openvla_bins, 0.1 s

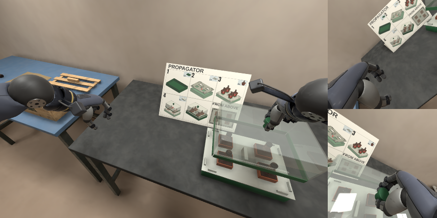R 334 48 443, 5 68 73, 60 -60 52, 15, tips 15 30 124, 24 60 125, 6 59 125, -10 42 56, -22 42 51. L -227 43 503, 0 72 69, -44 62 -65, 40, tips 15 -20 124, 24 -74 125, 6 -74 125, -10 -41 66, -21 -39 60. Base. Head 11 43. Camera 601, 0 -73 -69

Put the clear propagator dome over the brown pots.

127 135 136 128 128 128 1 128 128 128 128 128 128 128 128 128 128 128 128 128 128 128 128 128 128 128 128 128 106 128 128 128 128 128 128 128 128 128 128 128 128 128 128 128 128 128 128 128 128
